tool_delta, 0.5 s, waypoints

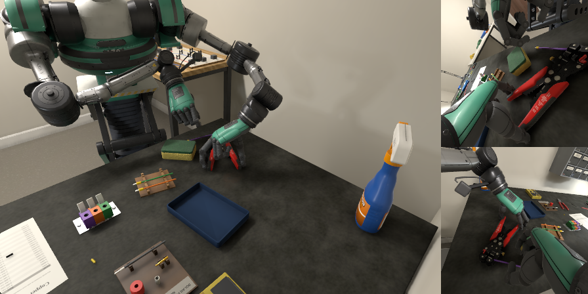R -67 394 750, 40 91 6, 16 0 -99, 19, tips 17 23 107, 17 70 108, 7 43 74, -10 40 66, -21 39 60. L 11 443 602, -2 98 -20, 100 3 5, 94, tips 15 8 124, 24 -101 125, 6 -102 125, -10 -40 66, -21 -39 59. Base. Camera 457, 0 54 84, 100 0 0

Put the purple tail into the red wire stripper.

R500500500500500500494t500502500i501493500m500500500r500500500l500500500 L500500500500500500499t500500501i500500500m500501500r500500500l500500500 B500500500
